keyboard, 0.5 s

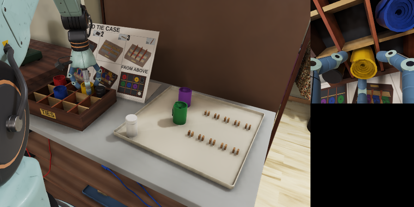R -250 420 785, 1 100 3, -32 -3 95, 58, tips 0 -37 146, 32 19 146, -32 19 147. Base. Camera 488, 1 53 85, 100 -1 0

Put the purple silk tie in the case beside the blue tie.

> d13 r44 s5 q1 z2
